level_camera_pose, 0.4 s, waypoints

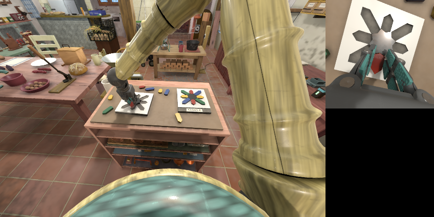R -200 472 542, 5 93 35, 99 -1 -13, 28. Head -9 45. Camera 553, 0 71 70, 100 0 0
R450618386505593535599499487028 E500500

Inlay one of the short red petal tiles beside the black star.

R450620385505593535599499487000
